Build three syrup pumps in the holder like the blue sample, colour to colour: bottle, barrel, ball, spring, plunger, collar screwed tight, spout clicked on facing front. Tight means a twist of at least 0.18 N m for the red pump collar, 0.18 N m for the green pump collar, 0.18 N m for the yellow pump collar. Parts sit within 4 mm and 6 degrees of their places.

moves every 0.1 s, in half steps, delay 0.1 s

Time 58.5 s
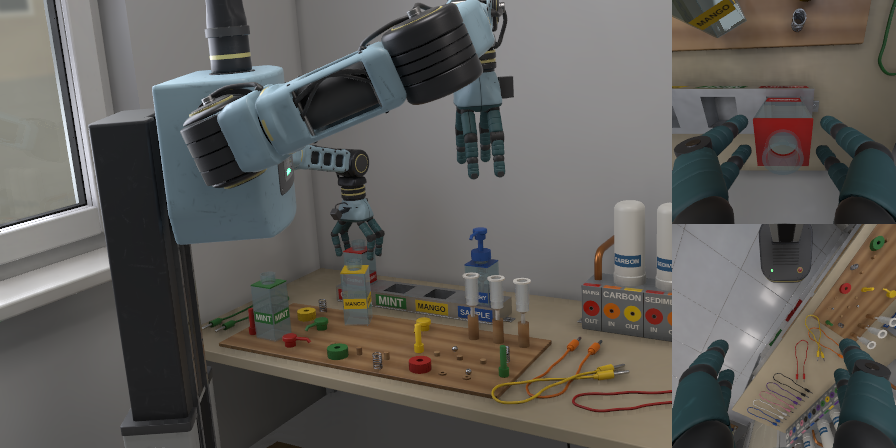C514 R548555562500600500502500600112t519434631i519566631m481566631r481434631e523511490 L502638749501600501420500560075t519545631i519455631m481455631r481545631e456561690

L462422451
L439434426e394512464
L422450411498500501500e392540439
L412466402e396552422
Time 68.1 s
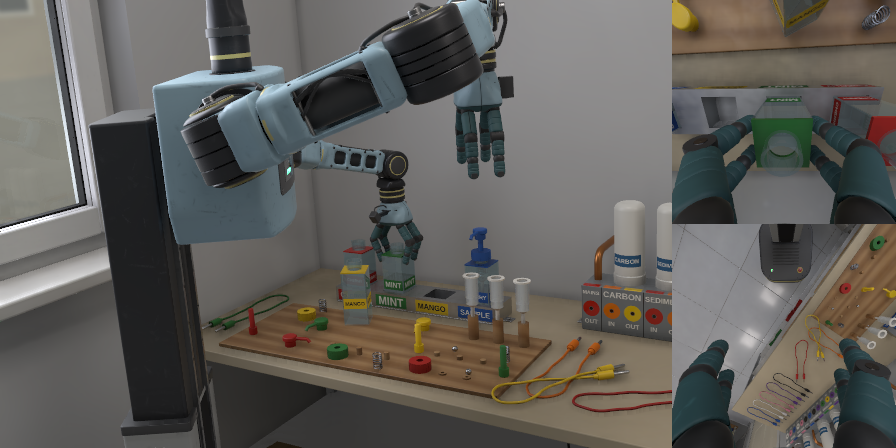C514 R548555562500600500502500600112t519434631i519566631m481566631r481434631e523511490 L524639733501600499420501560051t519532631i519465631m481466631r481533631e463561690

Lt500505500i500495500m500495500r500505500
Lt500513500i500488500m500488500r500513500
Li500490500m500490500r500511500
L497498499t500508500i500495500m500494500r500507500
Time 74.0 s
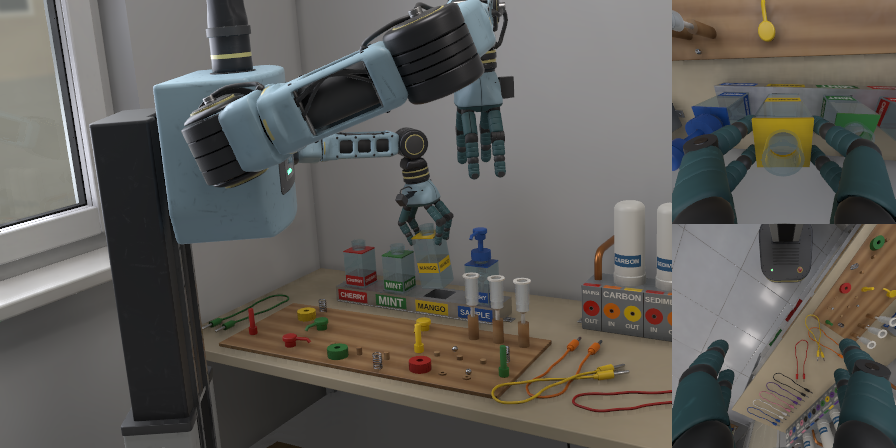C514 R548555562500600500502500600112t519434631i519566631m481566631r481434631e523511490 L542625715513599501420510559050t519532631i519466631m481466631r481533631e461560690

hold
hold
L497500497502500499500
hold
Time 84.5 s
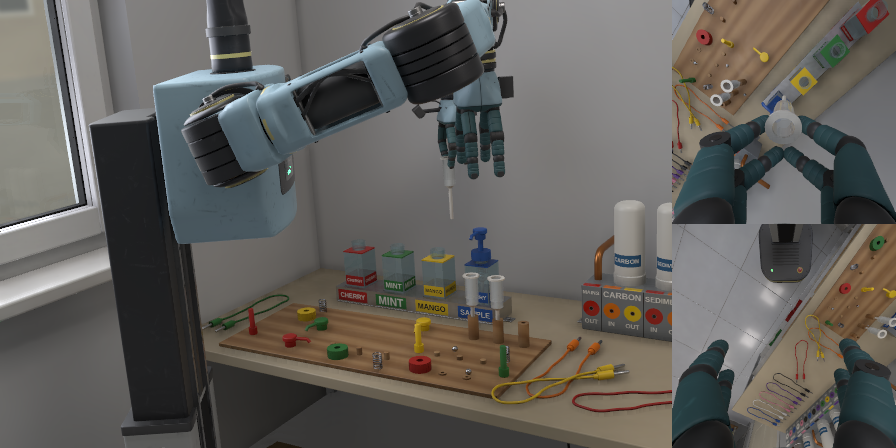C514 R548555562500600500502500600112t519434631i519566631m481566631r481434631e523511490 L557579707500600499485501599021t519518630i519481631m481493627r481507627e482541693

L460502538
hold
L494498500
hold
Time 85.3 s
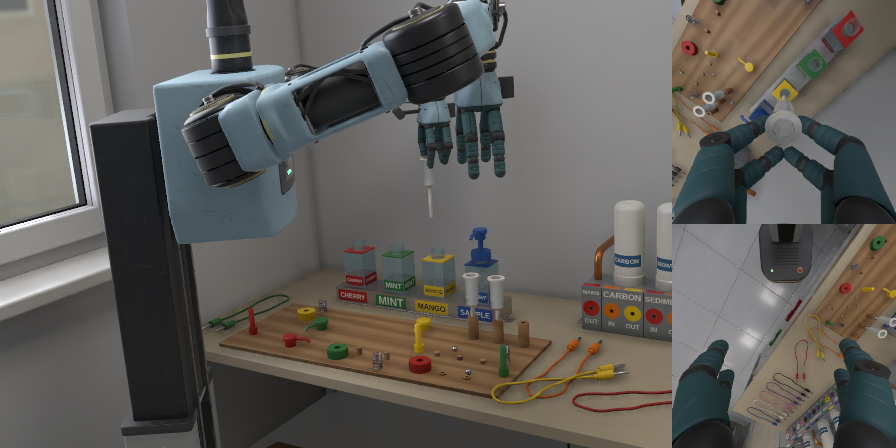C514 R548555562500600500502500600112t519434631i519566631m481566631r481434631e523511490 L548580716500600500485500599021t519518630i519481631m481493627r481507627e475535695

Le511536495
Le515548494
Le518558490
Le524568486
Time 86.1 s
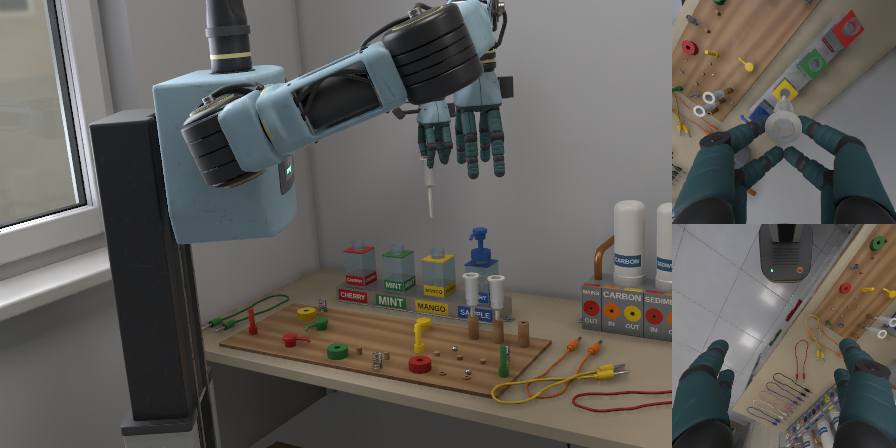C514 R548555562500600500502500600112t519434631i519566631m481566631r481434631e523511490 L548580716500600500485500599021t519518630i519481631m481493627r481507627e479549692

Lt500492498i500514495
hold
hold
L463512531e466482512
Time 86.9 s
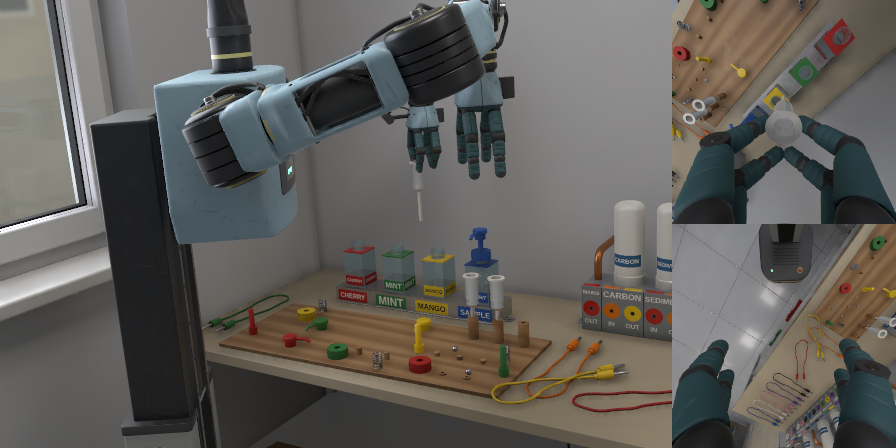C514 R548555562500600500502500600112t519434631i519566631m481566631r481434631e523511490 L541584724500600500485500599021t519518631i519481631m481493627r481507627e473549694

L433572547
L459556526
L479532511
hold
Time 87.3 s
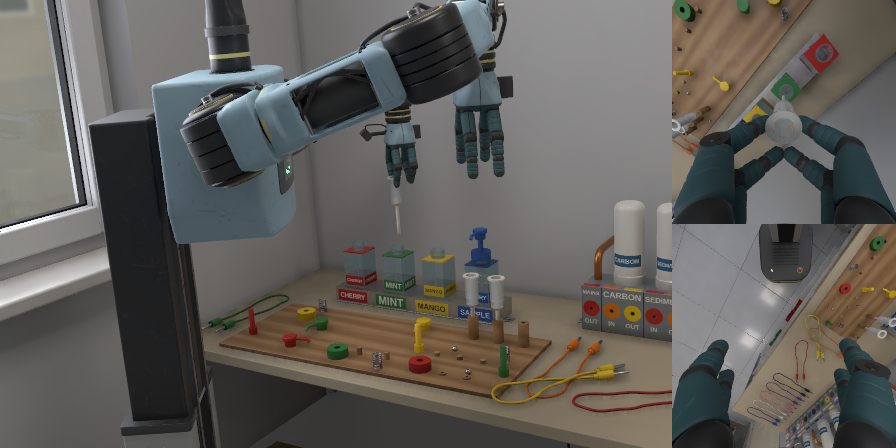C514 R548555562500600500502500600112t519434631i519566631m481566631r481434631e523511490 L530594733501600500485501599021t519518631i519481631m481493627r481507627e467556692

hold
hold
hold
L498524496
L499550498501500502500
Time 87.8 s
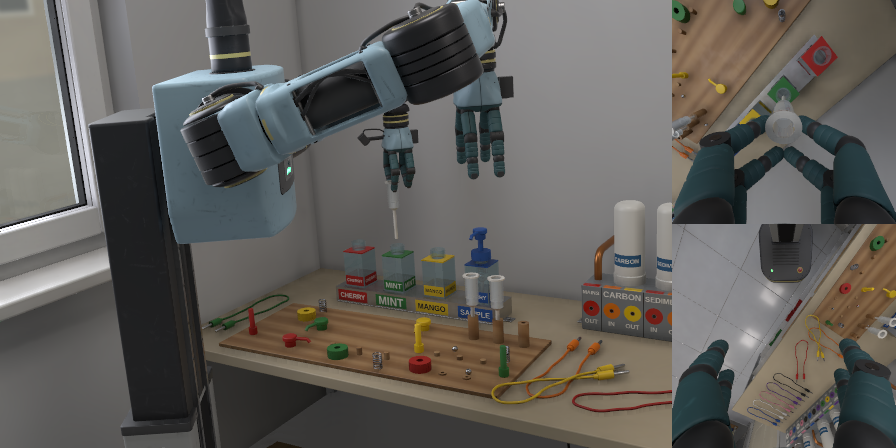C514 R548555562500600500502500600112t519434631i519566631m481566631r481434631e523511490 L529595734500600500485500599021t519518631i519481631m481493627r481507627e466557692

L499580498
L499594498500500504500
L498588496
L498572496
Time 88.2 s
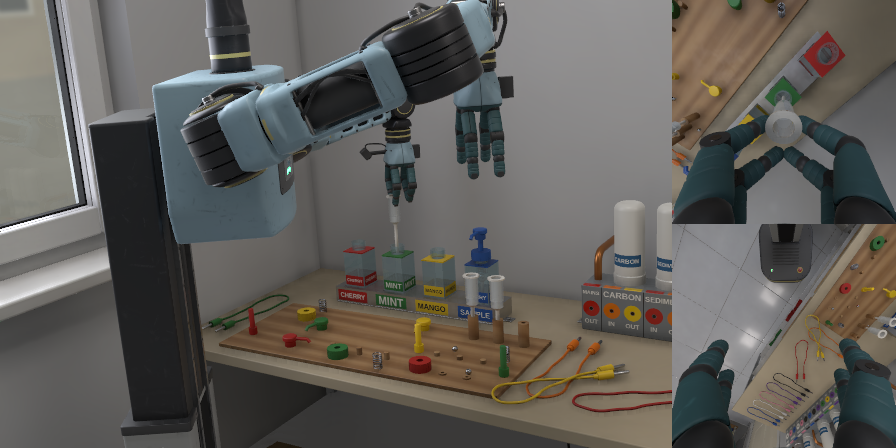C514 R548555562500600500502500600112t519434631i519566631m481566631r481434631e523511490 L529606734499600500485500599021t519518631i519481631m481493627r481507627e466559691

L498546496
hold
hold
hold
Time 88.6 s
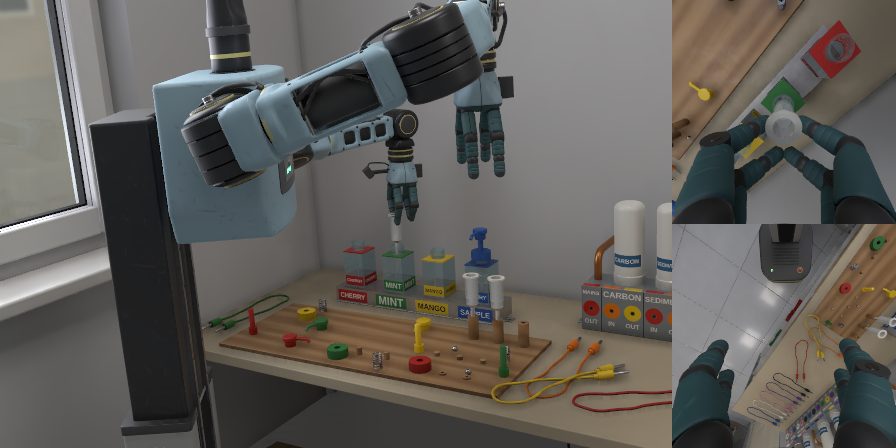C514 R548555562500600500502500600112t519434631i519566631m481566631r481434631e523511490 L529616734498600500485500599021t519518631i519481631m481493627r481507627e467562690

hold
L497502497
L496508495501500502500
L496518495
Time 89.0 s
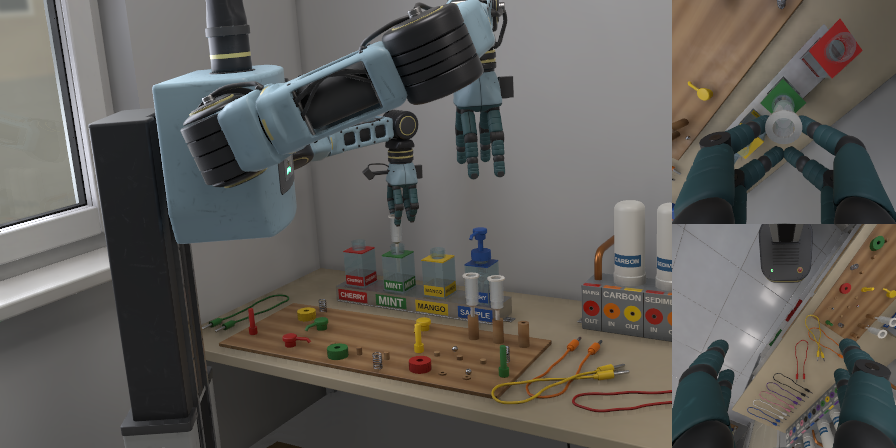C514 R548555562500600500502500600112t519434631i519566631m481566631r481434631e523511490 L529616734498600500485500599021t519518631i519481631m481493627r481507627e467562690

L496524495
L497524497
L499520498
L497514499
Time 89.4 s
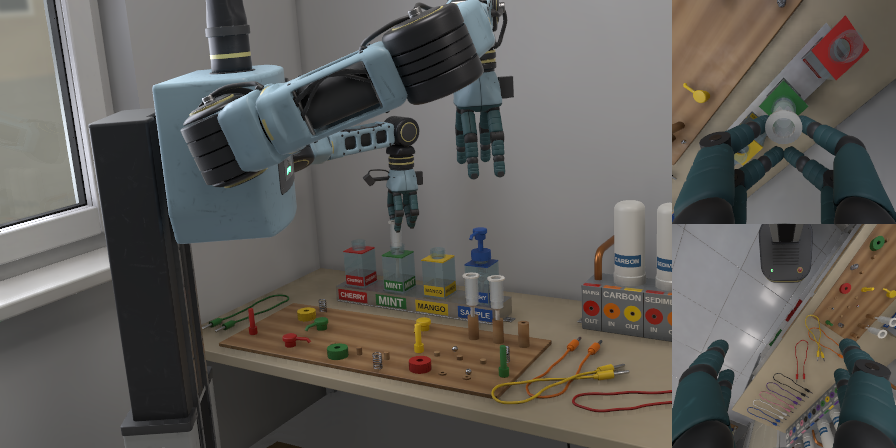C514 R548555562500600500502500600112t519434631i519566631m481566631r481434631e523511490 L529620733497600500485499599021t519518631i519481631m481493627r481507627e468563689

L497514497
L497522497
L497532497
L497538497
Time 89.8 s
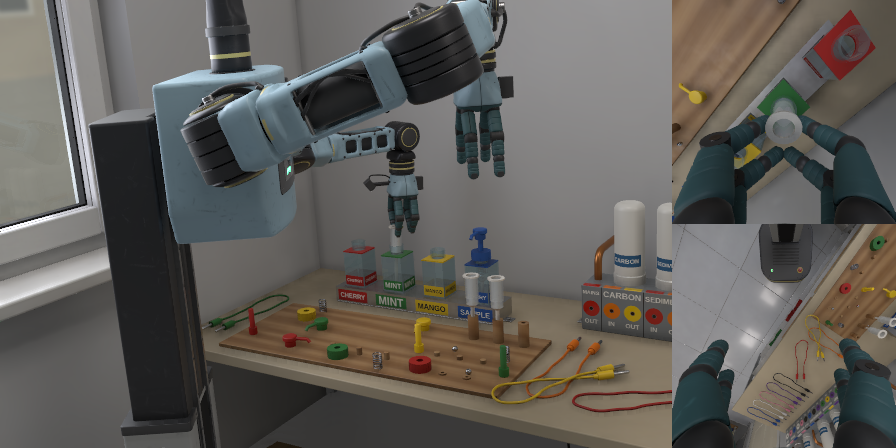C514 R548555562500600500502500600112t519434631i519566631m481566631r481434631e523511490 L529623733497600500485499599021t519518631i519481631m481493627r481507627e468564689

L498534496
L498524496
hold
hold
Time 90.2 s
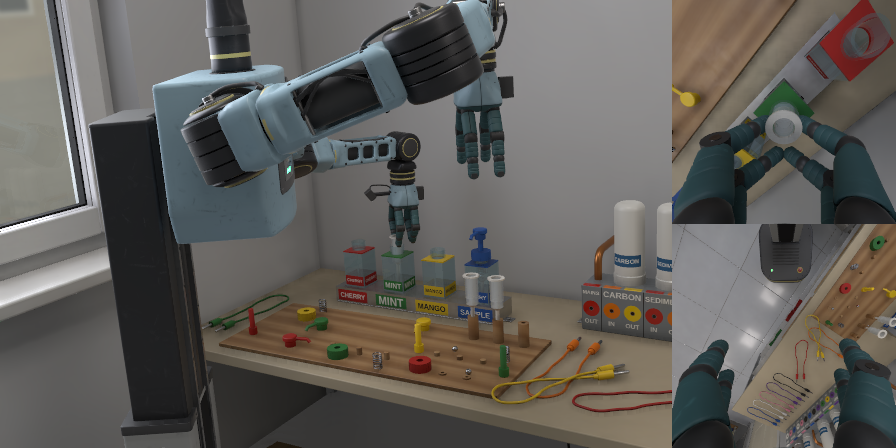C514 R548555562500600500502500600112t519434631i519566631m481566631r481434631e523511490 L529629733497600500485500599021t519518631i519481631m481493627r481507627e469565688

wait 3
Lt500496499i500507498
L497500499t500501500i500501500m500499500r500499500
L497502499t500502500i500498500m500498500r500502500
L498498494t500501500i500499500m500499500r500501500
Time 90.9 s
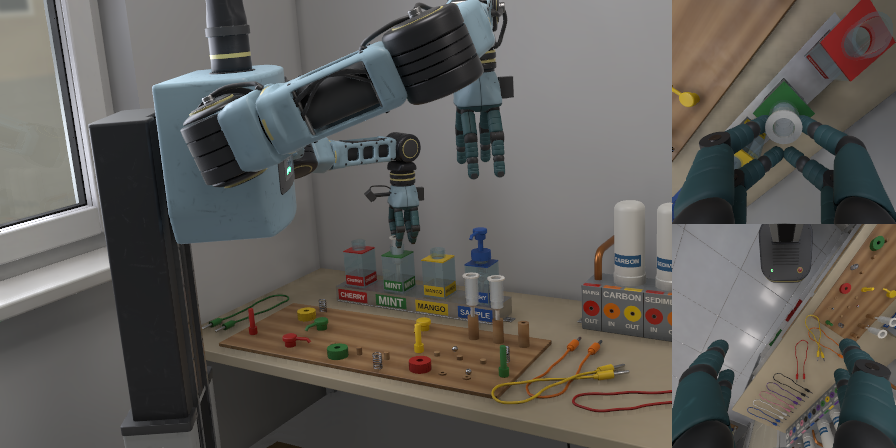C514 R548555562500600500502500600112t519434631i519566631m481566631r481434631e523511490 L529629733497600500485499599023t519520631i519480631m481492627r481507627e470566688

L498478479t500502500i500497500m500497500r500503500
L499458457t500504500i500495500m500494501r500507501
L502450421499500498500t500513500i500487500m500482503r500518503
L508458388i500490500m500482503r500519503
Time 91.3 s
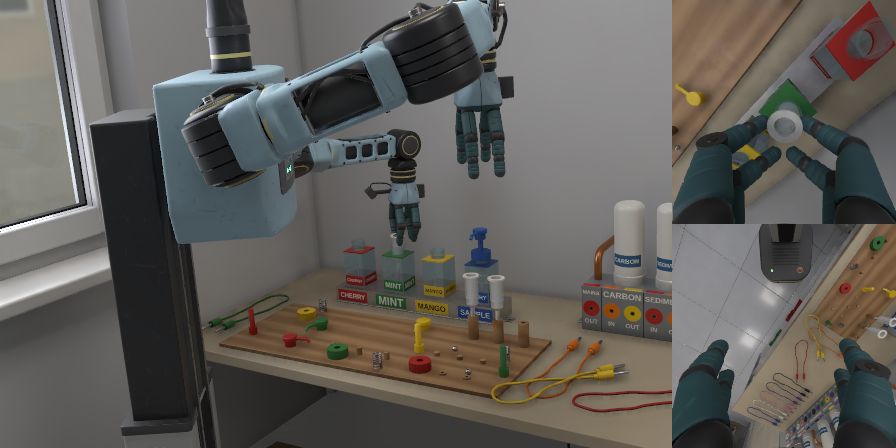C514 R548555562500600500502500600112t519434631i519566631m481566631r481434631e523511490 L530626730497600500485499599030t519523631i519477631m481488628r481512628e467566688

L515470364t500508500i500494500m500484503r500516503
L526480353
L536484342t500479500m500495501r500505501
L545492332497498499500t500465502m500497500
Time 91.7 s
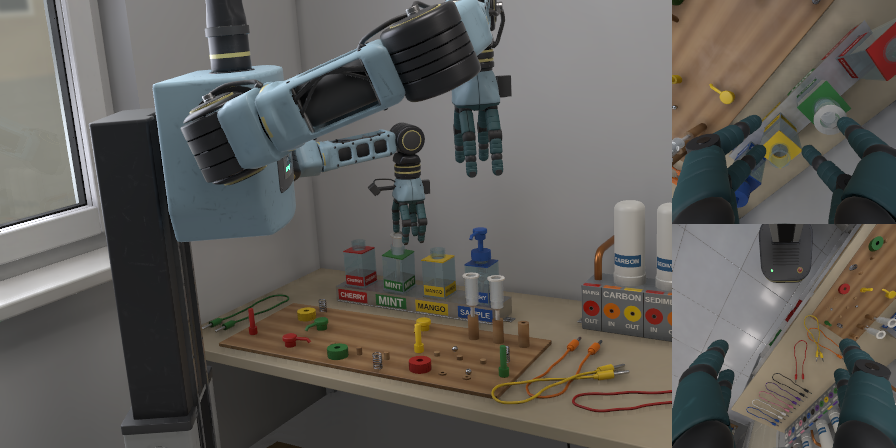C514 R547555564500600499502501600112t519434631i519566631m481566631r481434631e524511490 L532622712498600500486499599063t518548631i519469631m481471631r481529631e461568686

L557494351t500489500
L563502365t500498500
L573506379497500497500
L583506383
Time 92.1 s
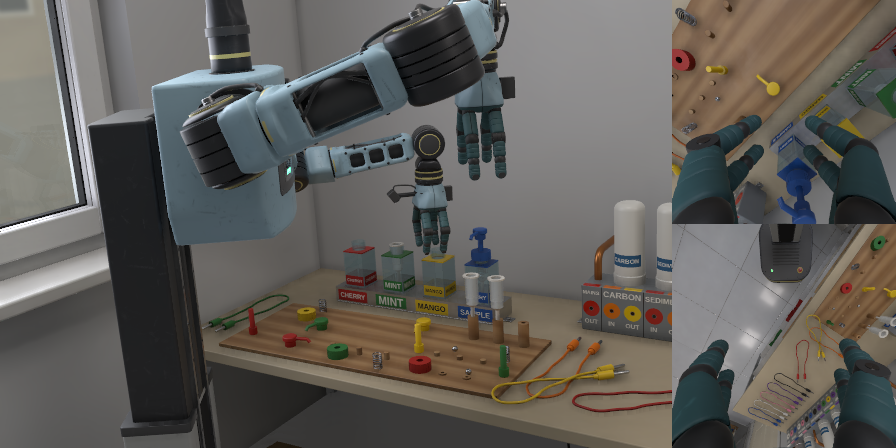C514 R548555561500600500502500600112t519434631i519566631m481566631r481434631e523511490 L542621687498600501485498599045t518530631i519469631m481469631r481530631e465573683

L593504385
L602502386
L609502392
L610502405
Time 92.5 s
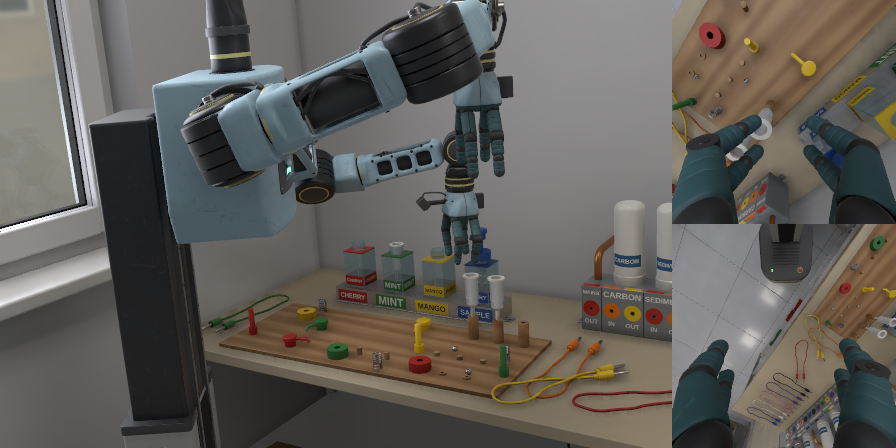C514 R548555562500600500502500600112t519434631i519566631m481566631r481434631e523511490 L556622670498600500485499599046t518531631i519469631m481469631r481530631e479577678

L596502423500502496500
L578502444
L550500464
hold
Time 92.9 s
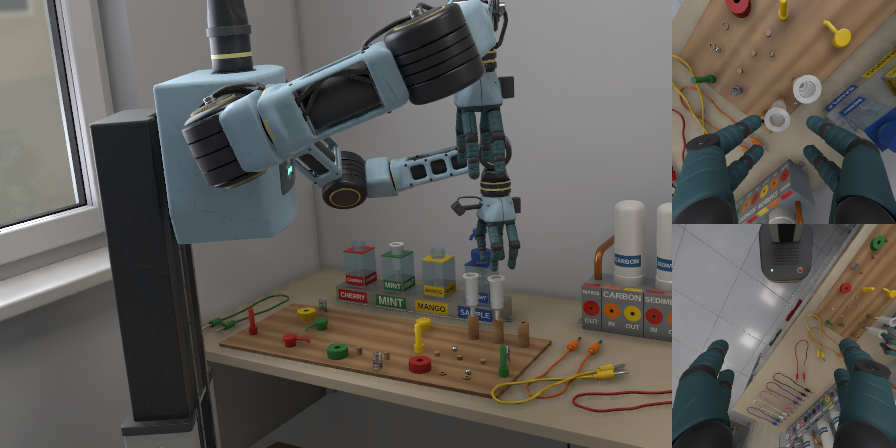C514 R548555562500600500502500600112t519434631i519566631m481566631r481434631e523511490 L572623658499600500486500599046t518531631i519469631m481469631r481530631e495578668

hold
hold
hold
hold
L497518499
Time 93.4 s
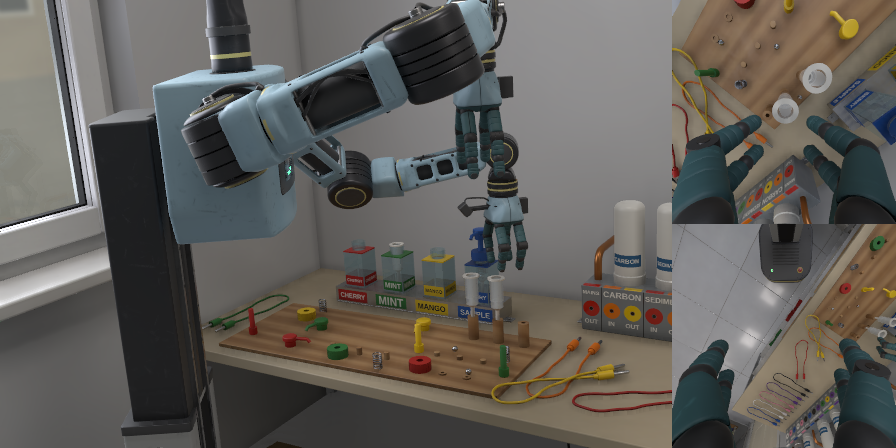C514 R548555562500600500502500600112t519434631i519566631m481566631r481434631e523511490 L574623657500600500486500599046t518531631i519469631m481469631r481530631e498578666

L496536500500498500500
L496548500
L496548500
L497540499
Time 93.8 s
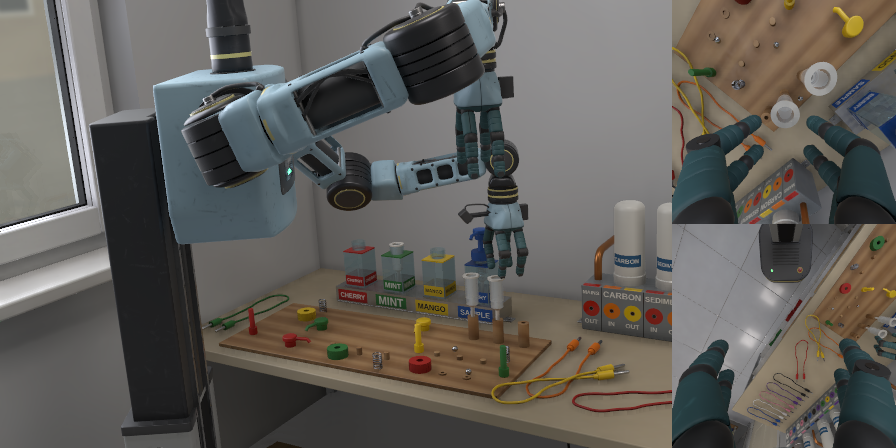C514 R548555562500600500502500600112t519434631i519566631m481566631r481434631e523511490 L574628657500600500485500599046t518531631i519469631m481469631r481530631e498579666

L497530499
hold
hold
hold
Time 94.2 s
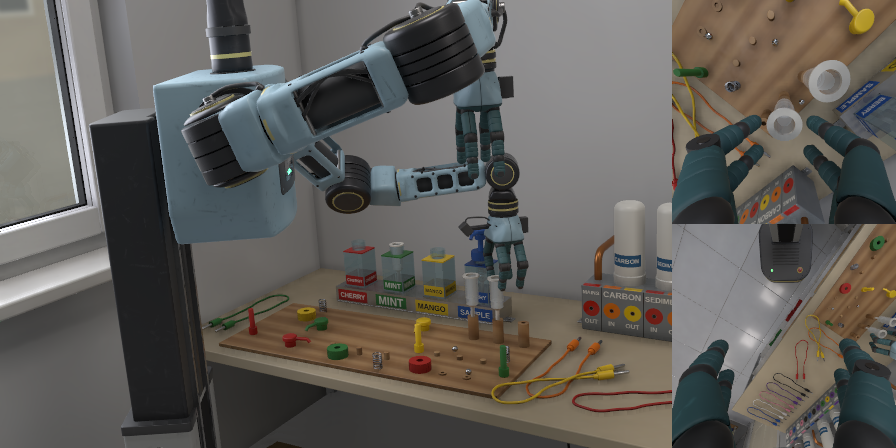C514 R548555562500600500502500600112t519434631i519566631m481566631r481434631e523511490 L574634657500600500485500599046t518531631i519469631m481469631r481530631e497580665

Lt500494500i500506500m500506500r500494500
Lt500488500i500512500m500512500r500487500
Lt500488500i500512500m500512500
Lt500489500i500512500m500512500r500489500
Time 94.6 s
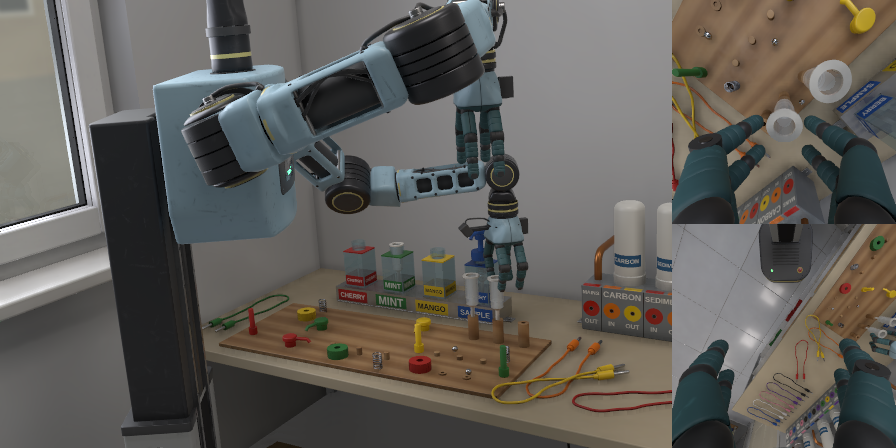C514 R548555562500600500502500600112t519434631i519566631m481566631r481434631e523511490 L574634657500600500485500599037t518526631i519473631m481473631r481526631e497580665

Lt500497499i500505499m500505499r500495498
Lt500495498i500509497m500508497r500492497
Lt500492497i500513495m500510496r500489496
Lr500491496
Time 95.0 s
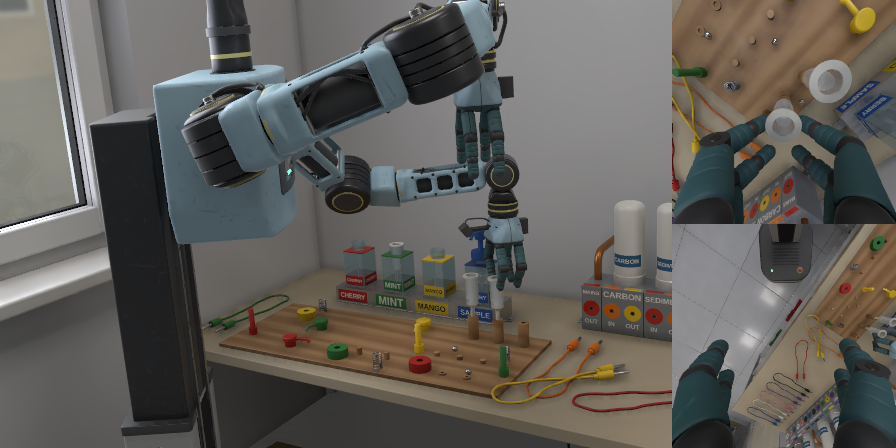C514 R548555562500600500502500600112t519434631i519566631m481566631r481434631e523511490 L574634657500600500485500599023t518519631i519480631m481484630r481516630e497580665

Lt500491497i500513495m500507497r500492497
Li500513496m500504499
hold
Lr500499500
hold
L497482497
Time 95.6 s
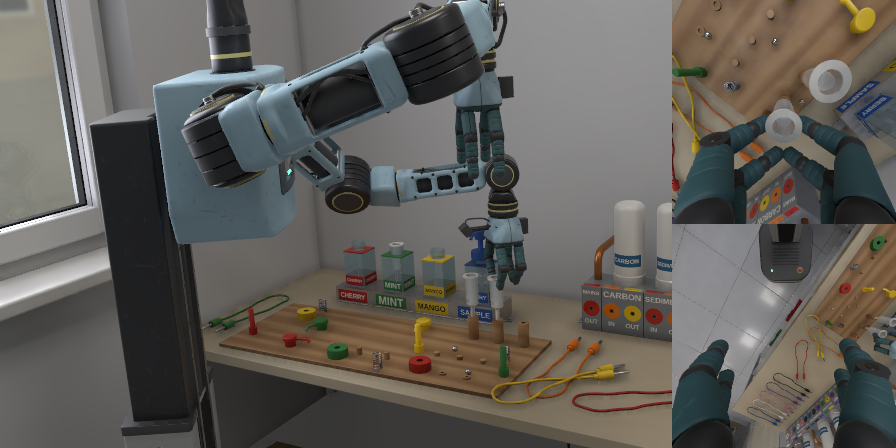C514 R548555562500600500502500600112t519434631i519566631m481566631r481434631e523511490 L574634657500600500485500599021t518518630i519481631m481492628r481506627e497580665

L497450497
L497414499
L497386499
L497368503
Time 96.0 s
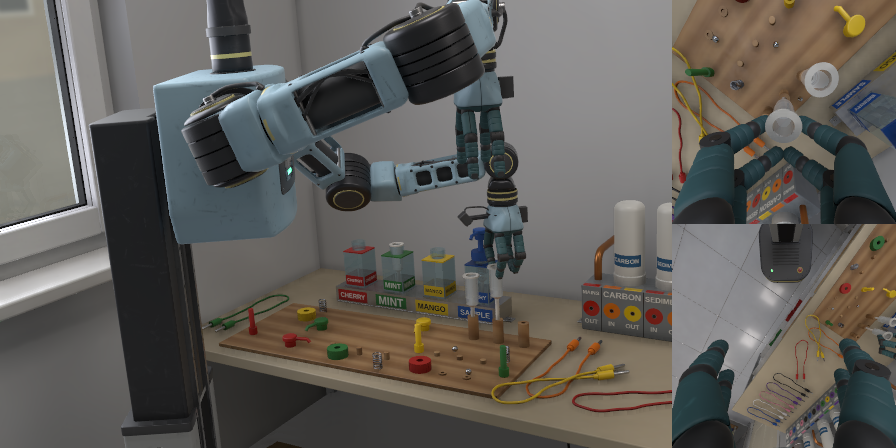C514 R548555562500600500502500600112t519434631i519566631m481566631r481434631e523511490 L574626657500600500485500599021t518518630i519481631m481492628r481507627e497579666

L493362509500502500500e521448535
L488364524e515428552
L480370545e502410568
L472382568e488402574
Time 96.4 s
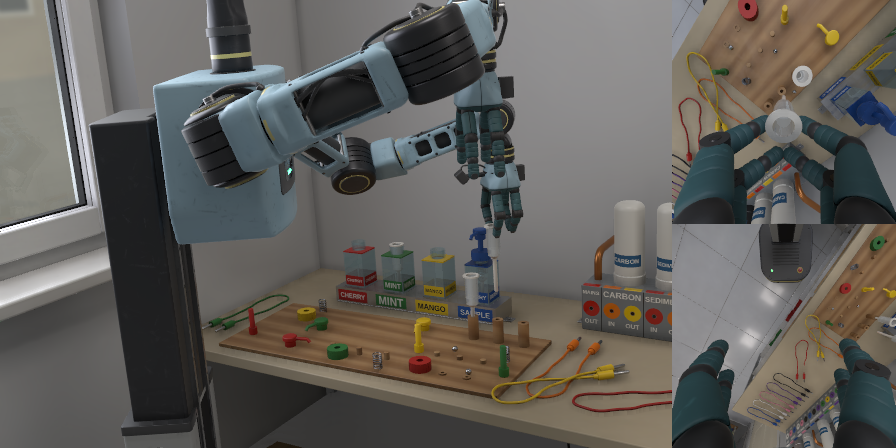C514 R548555562500600500502500600112t519434631i519566631m481566631r481434631e523511490 L573604659501600501486500599021t518518630i519481631m481492628r481507627e500572671

L464396586498502501500e473398576
L458414602e458400571
L454430612e450410562
L450446620e446430548
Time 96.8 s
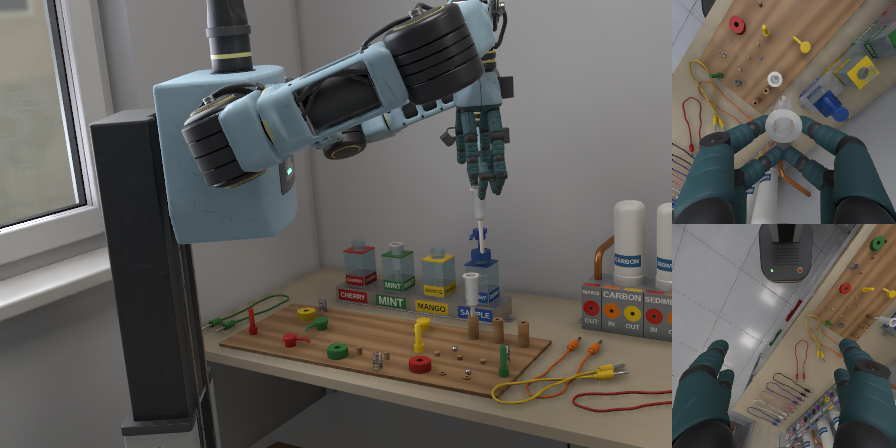C514 R548555562500600500502500600112t519434631i519566631m481566631r481434631e523511490 L568589673501600500487500599021t518518630i519481631m481492628r481507627e496556683

L450462625e448446537
L449476627500502500500e450456530
L450492629e454462524
L449508627
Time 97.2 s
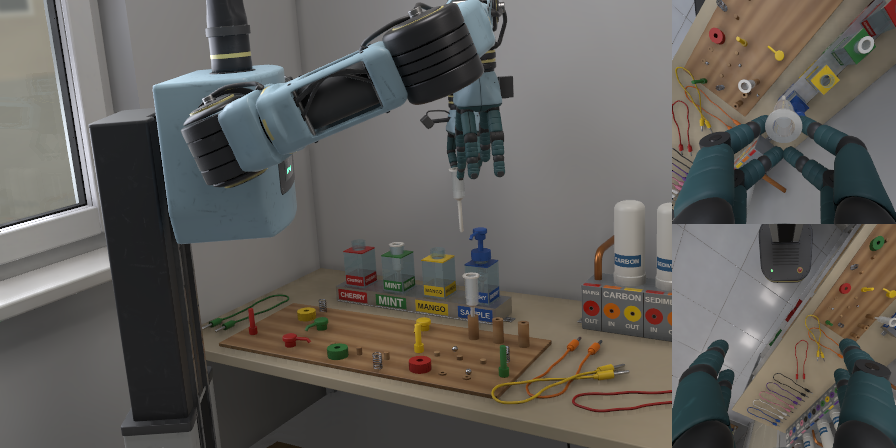C514 R548555562500600500502500600112t519434631i519566631m481566631r481434631e523511490 L560583693500600499487501599021t518518630i519481631m481492628r481507627e486546691

L449528623
L456548607503502501500
L466566579
L477564549
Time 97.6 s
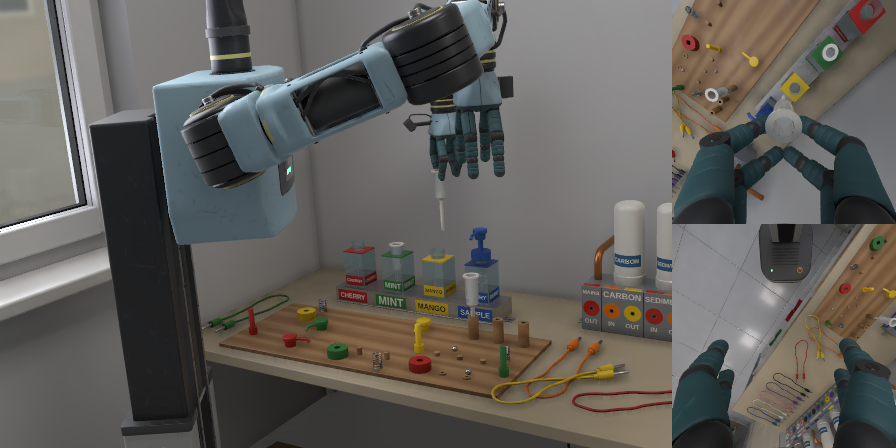C514 R548555562500600500502500600112t519434631i519566631m481566631r481434631e523511490 L553588713500600499488501599021t518518630i519481631m481492628r481507627e479541694

L488544522
hold
hold
hold
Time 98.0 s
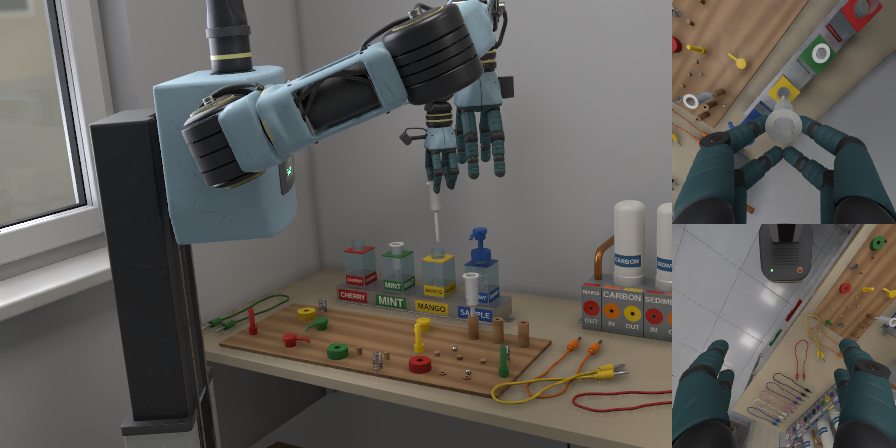C514 R548555562500600500502500600112t519434631i519566631m481566631r481434631e523511490 L552595717500600500489500599021t518518630i519481631m481492628r481507627e478541694

hold
L497524497
L498552496501500502500
L498580496500500504500
L498594496
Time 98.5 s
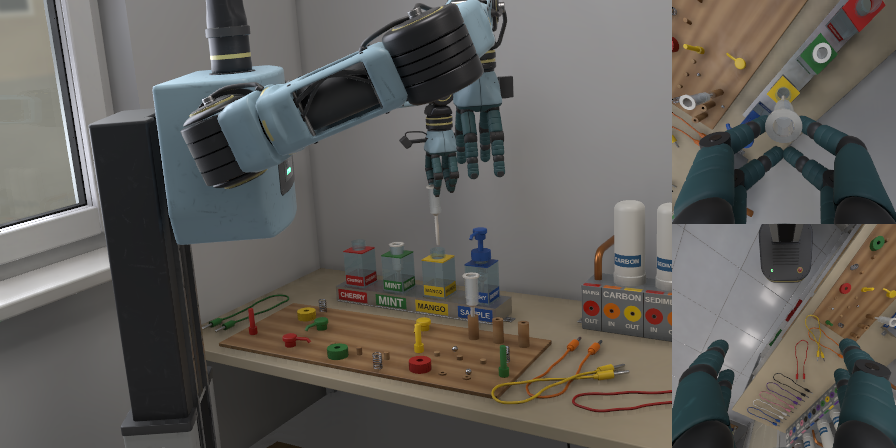C514 R548555562500600500502500600112t519434631i519566631m481566631r481434631e523511490 L551598717500600500489500599021t518518630i519481631m481492628r481507627e478542694

L498588496502500504500
L497574497502500504500
L497546497
hold
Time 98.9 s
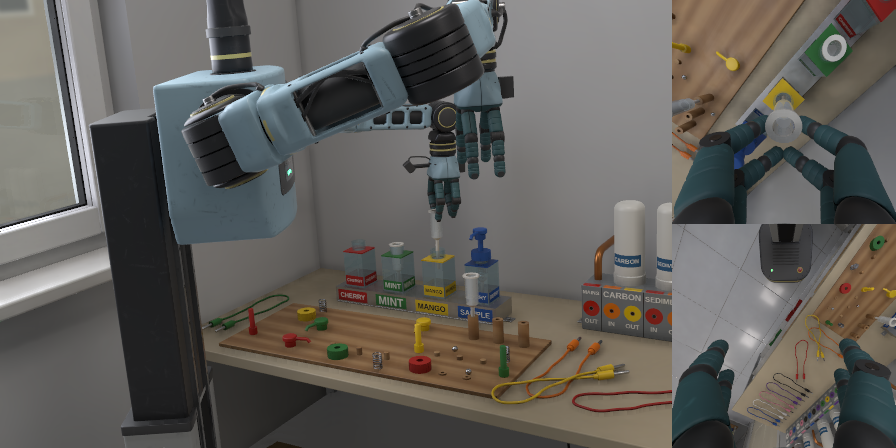C514 R548555562500600500502500600112t519434631i519566631m481566631r481434631e523511490 L552613717497600500489500599021t518518630i519481631m481492628r481507627e481548692

hold
hold
hold
L497504497
L497510497
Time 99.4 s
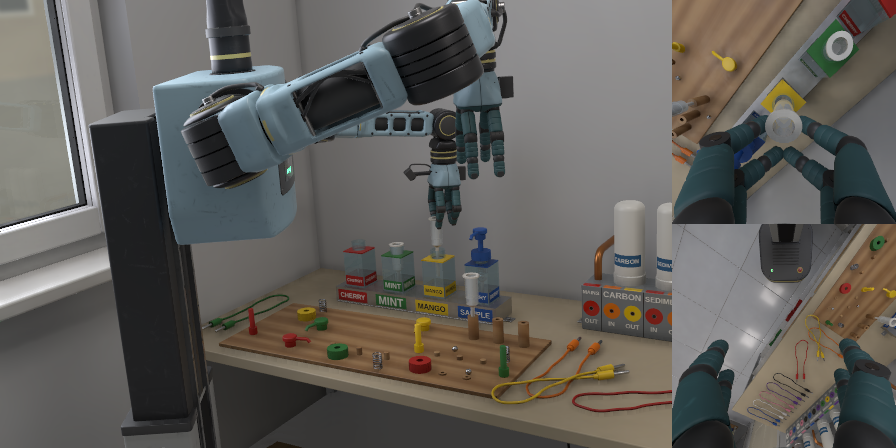C514 R548555562500600500502500600112t519434631i519566631m481566631r481434631e523511490 L552616717496600500489499599021t518518630i519481631m481492628r481507627e482550691

L497520497
L497524497
L497524497
L497518497
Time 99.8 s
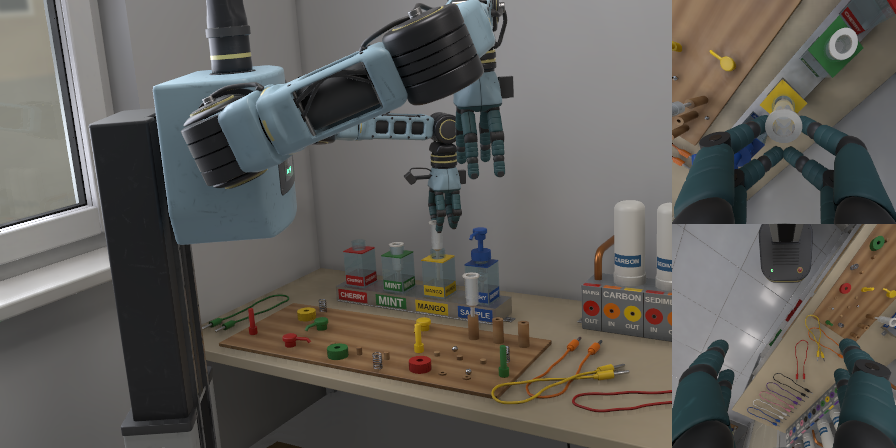C514 R548555562500600500502500600112t519434631i519566631m481566631r481434631e523511490 L552619717496600500489500599021t518518630i519481631m481492628r481507627e482551691

L497514497500500500500
L497514497
L497522497
L497532497
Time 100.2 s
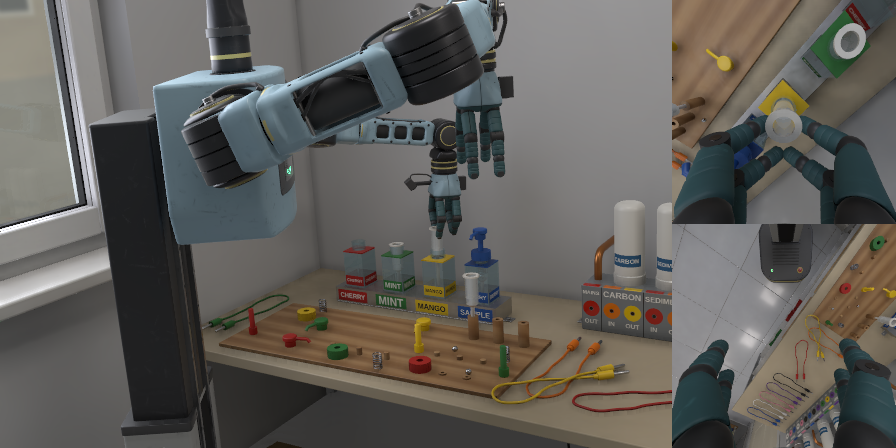C514 R548555562500600500502500600112t519434631i519566631m481566631r481434631e523511490 L551622717496600500489500599021t518518630i519481631m481492628r481507627e483552691

L497538499
L497536499
L498524496
hold
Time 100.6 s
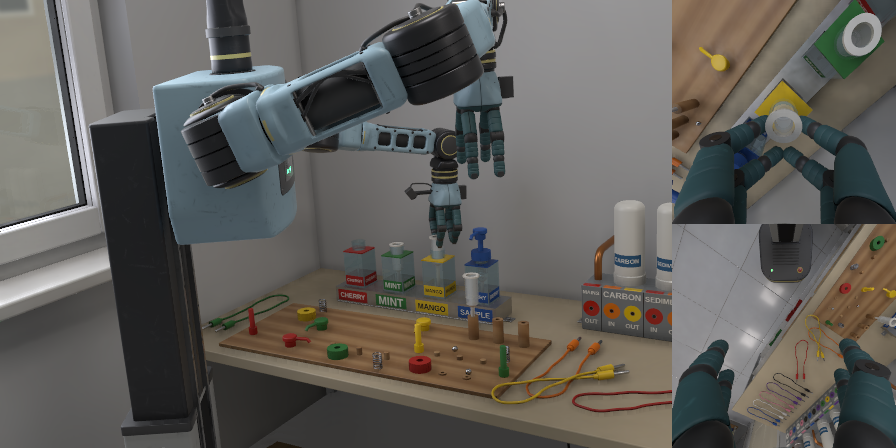C514 R548555562500600500502500600112t519434631i519566631m481566631r481434631e523511490 L551628717496600500489500599021t518518630i519481631m481492628r481507627e484555689

hold
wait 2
L497500499t500496499i500507498m500501500r500499500
Lt500501500i500501500m500499500r500499500
L497500499t500502500i500498500m500498500r500502500
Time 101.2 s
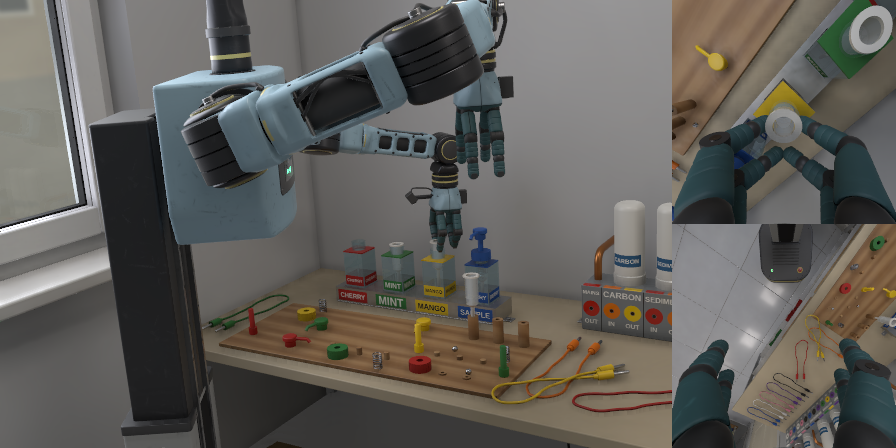C514 R548555562500600500502500600112t519434631i519566631m481566631r481434631e523511490 L552629717496600500489500599022t518519630i519480631m481492628r481507627e484556689

L496498495t500501500i500499500m500499500r500501500
L489482483t500502500i500497500m500498500r500503500
L477464466t500504500i500495500m500496500r500505500
L465450437501500497500t500513500i500488500m500482502r500518502
L456446410t500511500m500481503r500519503
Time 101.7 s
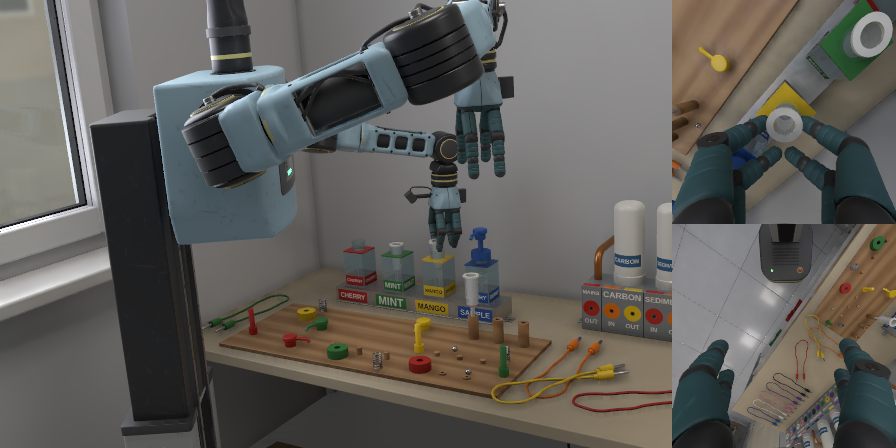C514 R548556562500600500502500600112t519434631i519566631m481566631r481434631e523511490 L551628715496600500489499599028t518522631i519477631m481490628r481509627e482554690

L459452385499500498500i500494500m500484503r500517503
L470458372t500503500m500490502r500510502
L488472362496500500500t500499500r500502500
L502484354t499495500r500490499
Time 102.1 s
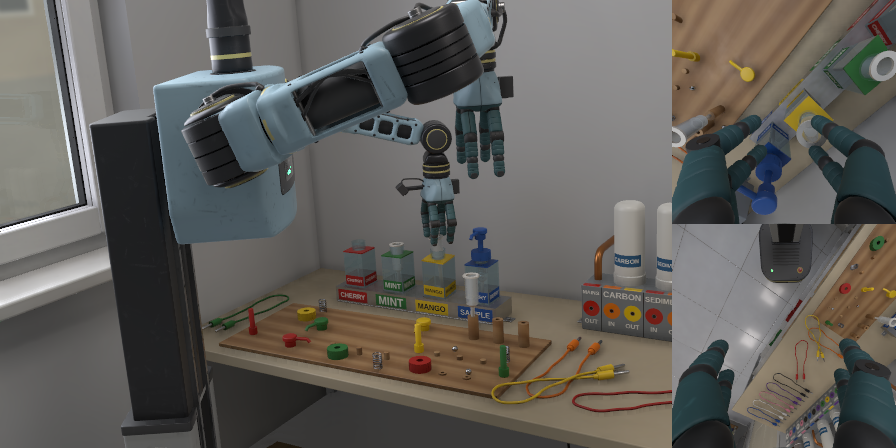C514 R548555563500600499502501600112t519434631i519566631m481566631r481434631e523511490 L546620702499600502489498599052t519537631i519469631m481472631r481543632e474541695

L520490360t500496500r500489500
L545502373498498496500i500505499m500504499e546590475
L566518393t500490498i500515497m500514496r500489498e565598462
L578528407t500499500i500499500m500499500r500496500
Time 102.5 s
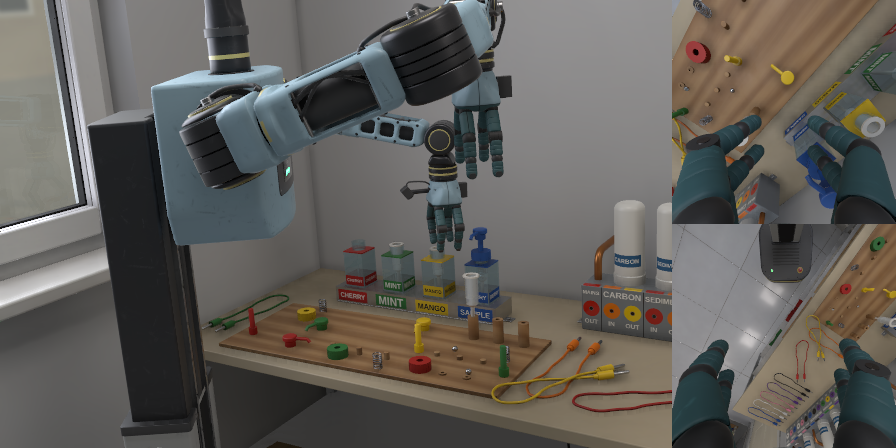C514 R547555561500600500502500600112t519434631i519566631m481566631r481434631e523511490 L548618679499600501489499599046t519532631i519469631m481470631r481535631e476547693

L572526423i500496501r500497500
L555520438
L531508461
L513502479t500501500
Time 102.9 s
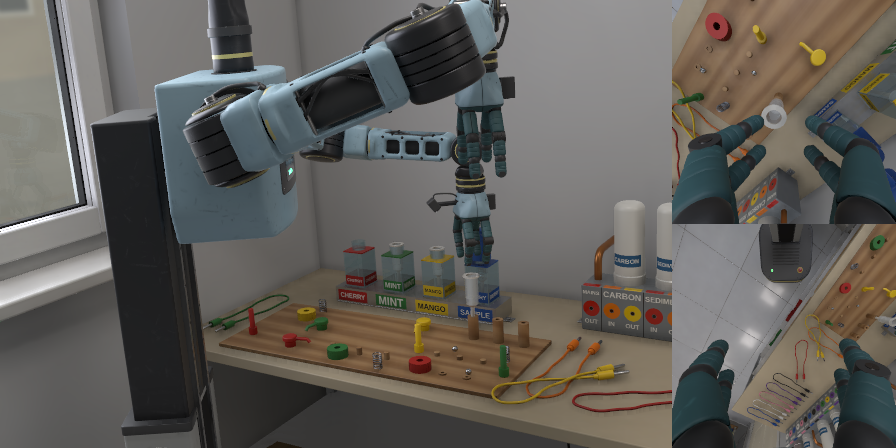C514 R548556562500600500502500600112t519434631i519566631m481566631r481434631e524511490 L560623667499600500488500599043t519530631i519471631m481471631r481531631e487560686

hold
L499500498
hold
hold
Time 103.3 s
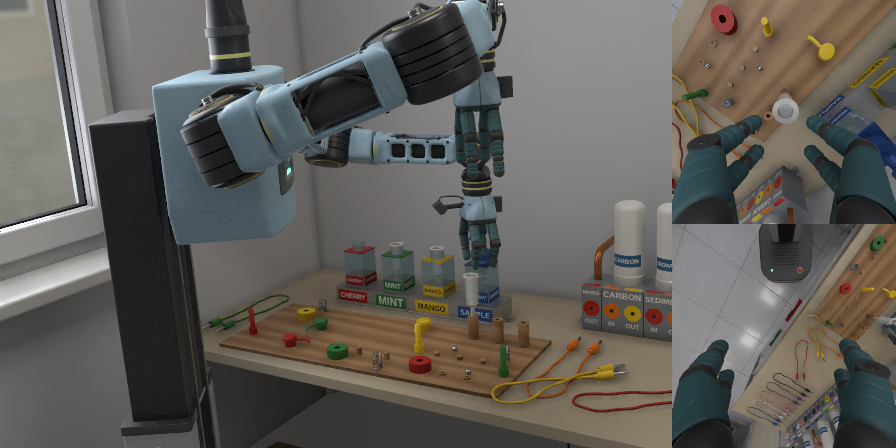C514 R547555562500600500502500600112t519434631i519566631m481566631r481434631e523511490 L562623664500600500488500599045t519531631i519469631m481469631r481531631e489561685

L497518499
L496536500499500498500
L494548500
L496548500
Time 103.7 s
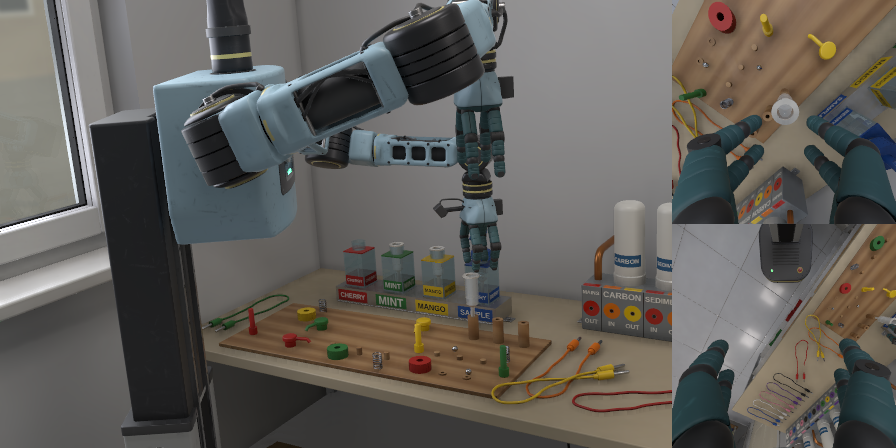C514 R548555562500600500502500600112t519434631i519566631m481566631r481434631e523511490 L562626664500600500488500599045t519531631i519469631m481469631r481531631e489562684

L496538500
L497528499
L497516499
L497508497
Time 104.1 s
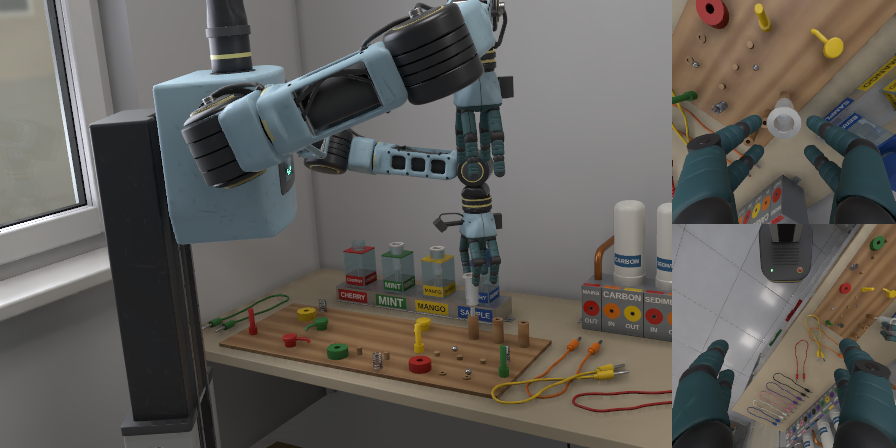C514 R548555562500600500502500600112t519434631i519566631m481566631r481434631e523511490 L562633665500600499488501599045t519531631i519469631m481469631r481531631e489564683

hold
Lt500494500i500506500m500506500r500494500
Lt500488500i500512500m500512500r500488500
Lt500488500i500512500m500512500r500488500
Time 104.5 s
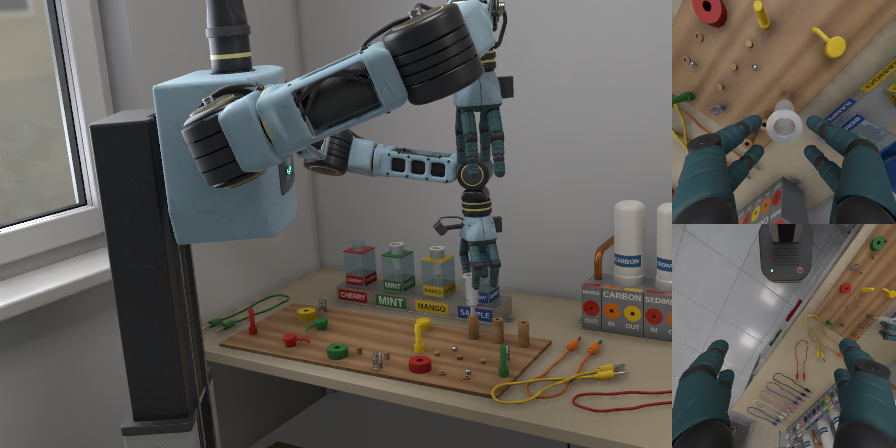C514 R548555562500600500502500600112t519434631i519566631m481566631r481434631e523511490 L562634664500600500488500599044t519530631i519470631m481470631r481530631e489565683

Lt500489500i500512500m500511500r500488500
Lt500497500i500505499m500505499r500495499
Lt500495498i500509496m500508497r500492497
Lt500493496i500514494m500511495r500490495
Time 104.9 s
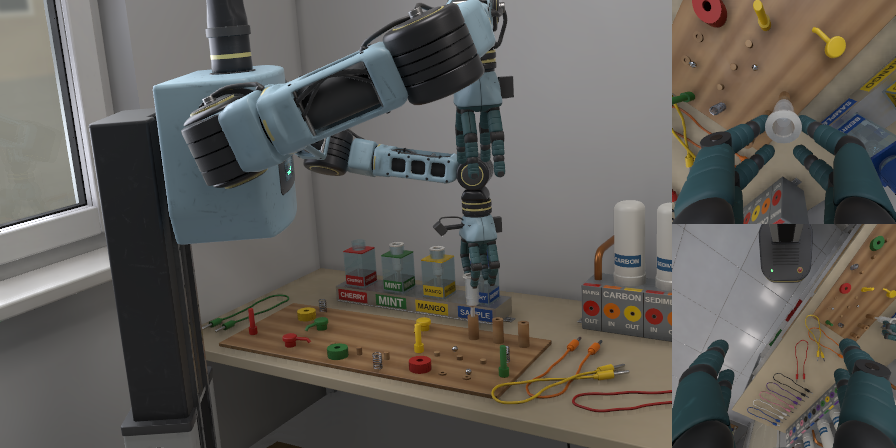C514 R548555562500600500502500600112t519434631i519566631m481566631r481434631e523511490 L562634664500600500488500599023t519519632i519480632m481483631r481518631e489565683

Lt500492497i500513495r500491497
Lt500491497i500514496m500508497r500493498
Lm500504499
hold
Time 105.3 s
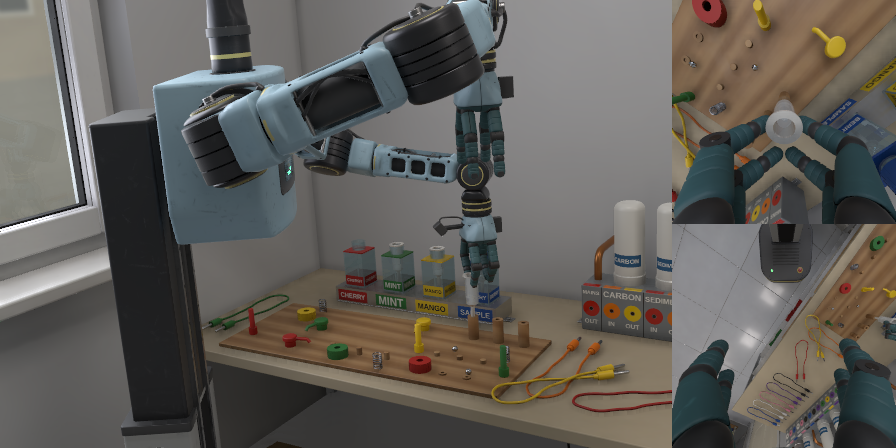C514 R548555562500600500502500600112t519434631i519566631m481566631r481434631e523511490 L562634664500600500488500599021t519519630i519481631m481492627r481508627e489565683

hold
L499498498e501514491
Le494534481
Le490554470
